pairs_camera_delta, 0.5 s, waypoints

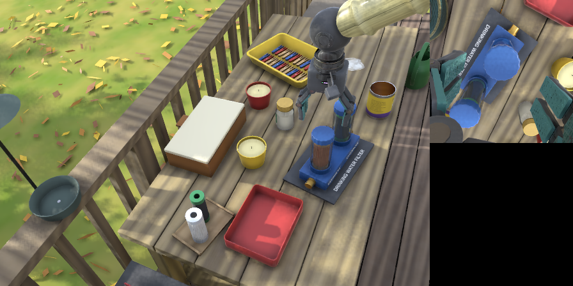R 270 -72 927, 15 68 72, -92 -17 35, 90. Base. Camera 889, -14 -69 -71

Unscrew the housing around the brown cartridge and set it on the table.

position x=+1 y=+20 z=+11 rotation rx=+7.1 ry=+34.1 rz=+35.8 | base forward=+0 left=+0 turn_left=+0.0
